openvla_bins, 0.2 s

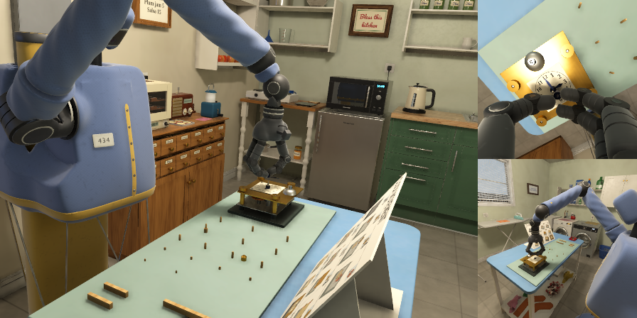R 82 48 1165, -9 96 26, -89 4 -46, 3, tips 0 -15 159, 15 14 161, -15 9 159. Base. Camera 472, 8 -96 -26

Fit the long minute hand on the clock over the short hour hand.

132 127 132 128 124 126 0 128 128 128 128 128 128 128 128 128 128 128 128
